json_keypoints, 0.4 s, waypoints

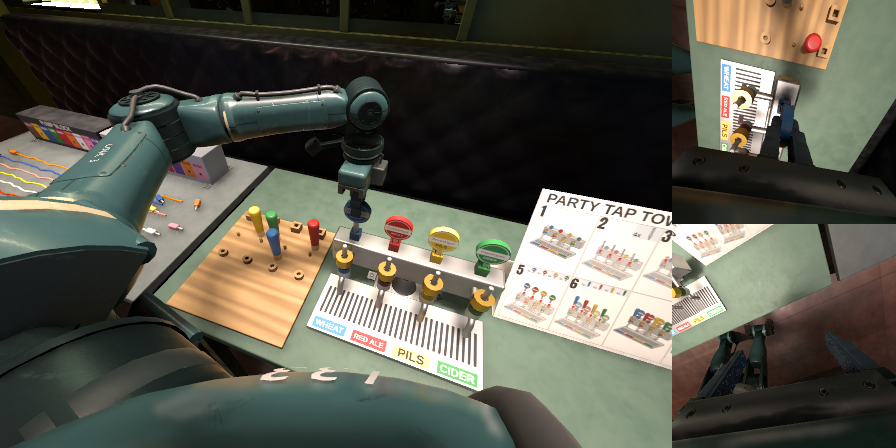R 309 -368 384, 0 0 -100, 0 -100 0, 110. L 472 220 218, 0 0 -100, 98 19 0, 11. Base. Head 32 45. Camera 99 43 584, 60 37 -71, 52 -85 0
{"right": {"points": [309.3, -367.9, 503.9, 309.3, -302.9, 383.9, 309.4, -432.9, 384.0]}, "left": {"points": [472.0, 220.3, 337.7, 487.3, 223.3, 217.7, 456.8, 217.5, 217.6]}, "base": [0.0, 0.0, 0.000], "head": [0.551, 0.786]}

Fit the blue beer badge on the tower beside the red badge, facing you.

{"right": {"points": [309.0, -368.0, 503.9, 309.0, -303.0, 383.9, 309.0, -433.0, 383.9]}, "left": {"points": [472.0, 220.1, 326.6, 482.0, 222.1, 206.6, 462.2, 218.3, 206.6]}, "base": [-0.2, -0.1, 0.000], "head": [0.550, 0.786]}
